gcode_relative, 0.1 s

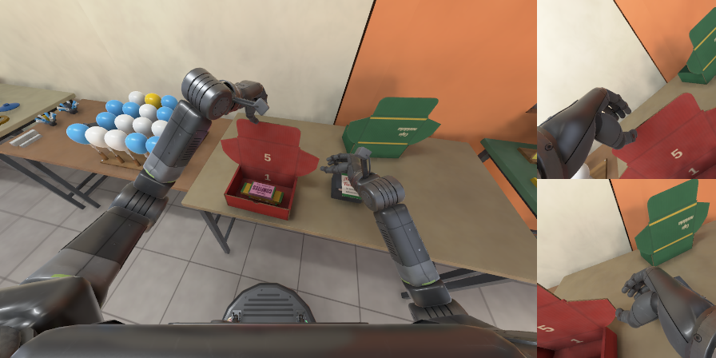R 503 -204 182, 53 63 -58, 76 -64 0, 31, tips 15 24 125, 21 70 125, 4 70 125, -12 70 122, -27 72 110. L 573 28 333, 38 -18 -91, -83 37 -42, 31, tips 15 -24 124, 21 -70 125, 4 -70 125, -12 -71 122, -28 -73 109. Base. Head 0 50. Camera 78 -1 632, 63 0 -78, 0 -100 0

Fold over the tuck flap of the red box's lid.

T1 G91 G1 X2.0 Y8.0 Z0.0 A0.0 B0.0 C0.0 S22.8
T1 M100 (thumb) 0.0 5.0 -2.0
T1 M100 (index) 0.0 -3.2 -1.0
T1 M100 (middle) 0.1 -1.4 -1.0
T1 M100 (ring) 0.0 -2.0 0.0
T1 M100 (little) 0.0 -2.0 0.0
T2 G91 G1 X-1.0 Y0.0 Z-7.0 A0.0 B0.0 C0.5 S24.4
T2 M100 (thumb) 0.0 -5.0 -1.0
T2 M100 (index) 0.0 2.5 0.0
T2 M100 (middle) 0.0 2.6 -0.1
T2 M100 (ring) 0.0 2.0 0.0
T2 M100 (little) 0.0 2.0 0.0
